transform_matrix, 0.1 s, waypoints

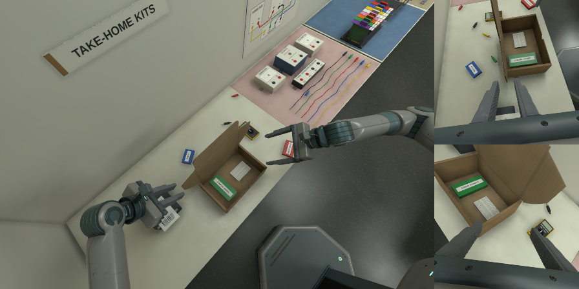R 582 -171 128, 55 37 -74, 68 -72 14, 104. L 702 205 204, 0 -56 -83, -100 0 0, 32. Base. Camera 483 179 867, 33 -27 -90, -71 -70 -5
right matrix: 0.485 0.676 0.555 0.582 0.583 -0.723 0.372 -0.171 0.652 0.143 -0.744 0.128; gripper: 0.104
left matrix: 0.001 -1.000 0.003 0.702 -0.827 -0.003 -0.562 0.205 0.562 -0.002 -0.827 0.204; gripper: 0.032
base: 0.000 0.000 0.000

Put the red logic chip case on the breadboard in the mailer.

right matrix: 0.713 0.449 0.538 0.540 0.381 -0.893 0.240 -0.262 0.589 0.034 -0.808 0.094
left matrix: 0.001 -1.000 0.003 0.702 -0.828 -0.003 -0.561 0.205 0.561 -0.002 -0.828 0.204
